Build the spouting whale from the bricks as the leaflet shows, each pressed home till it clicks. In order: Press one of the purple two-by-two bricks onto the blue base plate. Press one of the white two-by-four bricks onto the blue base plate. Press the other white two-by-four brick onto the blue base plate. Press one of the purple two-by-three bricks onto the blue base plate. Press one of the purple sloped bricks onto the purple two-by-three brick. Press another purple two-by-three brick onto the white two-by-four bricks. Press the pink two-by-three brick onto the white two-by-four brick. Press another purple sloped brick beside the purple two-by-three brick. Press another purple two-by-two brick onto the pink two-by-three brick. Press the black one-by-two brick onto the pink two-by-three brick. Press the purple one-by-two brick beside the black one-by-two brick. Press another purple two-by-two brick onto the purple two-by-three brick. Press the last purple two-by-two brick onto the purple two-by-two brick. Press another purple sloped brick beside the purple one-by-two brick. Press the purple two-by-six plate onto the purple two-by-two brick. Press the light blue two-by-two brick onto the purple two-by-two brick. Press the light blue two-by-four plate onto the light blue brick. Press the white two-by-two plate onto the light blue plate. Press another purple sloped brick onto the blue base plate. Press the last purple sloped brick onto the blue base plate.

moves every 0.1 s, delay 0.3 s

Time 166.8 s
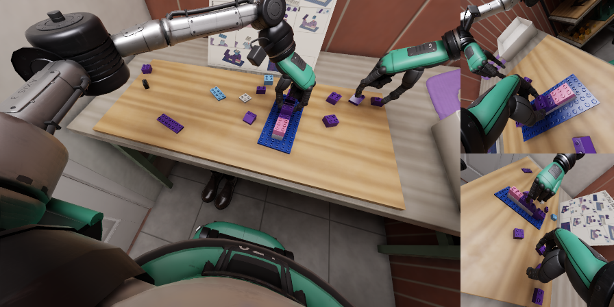C561 R595584339500600500407500538032t515514624i515579625m506543574r490540566l478539559e612559255 L539587337499600500408499540014t515474624i515434625m506455563r490457556l478458551e443537317

L499503500
L499502500
hold
hold
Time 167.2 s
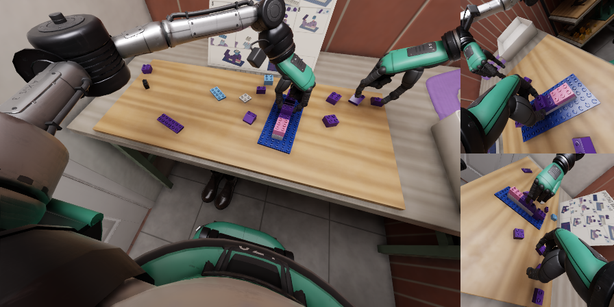C561 R595584339500600500407500538032t515514624i515579625m506543574r490540566l478539559e612559255 L539588337499600500408499540014t515474624i515434625m506455563r490457556l478458551e443537316

R496496507500504500500 Lt502481495i503518495
R491495514500508500500 L500502500t501494499i501506499
R487499521500512500500 L499501500t500501500i500499500
R484506525500515500500 L499501500t500501500i500499500
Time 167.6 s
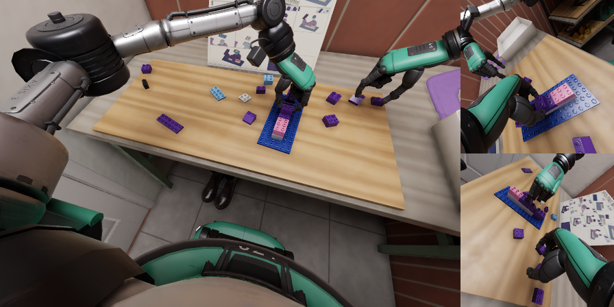C561 R595584339500600500407500538032t515514624i515579625m506543574r490540566l478539559e611558255 L539587337499600500408499540015t515474624i515434625m506455563r490457556l478458551e443537316

R483509527500517500500 L499500500t500501500i500499500
R483510526501517500500 L500498500t500502500i500499500
R487510521501515500500 L500493500t500506500i500495500m500500502r500501501l500501501
R490511515501512500500 L499487500t500509500i500489500m500501506r500501502l500502504
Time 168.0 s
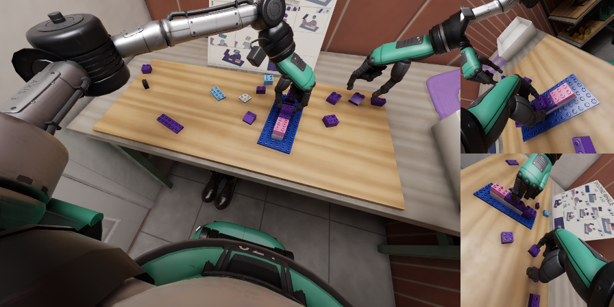C561 R589584348500600499416500554032t515514624i515579625m506543574r490540566l478539559e607559259 L539587336499600500408499540018t515476624i515431625m506455563r490457556l478458551e442537316

R494509509501507500500 L495481501500496500500i500491500m500502507r500502506l500501503e493489500
R497507504501503500500 L489479504500492500500m500501507r500501504l501502503e485486499
R500504501500501500500 L479485508500486500500m500500505r500501507l501501504e474489497
L470496512500483500500m500499504r500501505e465495494
